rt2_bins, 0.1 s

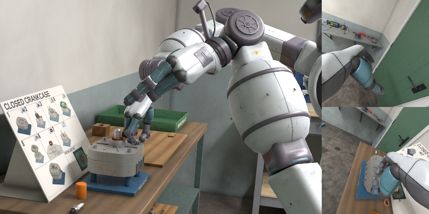R 678 28 982, 0 0 -100, 30 95 0, 10, tips 25 37 133, 26 80 135, 9 54 93. L 532 589 1232, 79 5 -61, 9 -100 4, 68, tips 21 2 153, 21 -118 155, 9 -54 93. Base. Camera 272 1553 1380, 21 -96 -17, -97 -23 7

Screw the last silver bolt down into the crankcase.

0 128 128 128 128 128 149 235 128 128 128 128 128 128 128 128 128 128 128 128 128 128 128 110 128 128 128 128 128 128 128 128 128 128 128 128
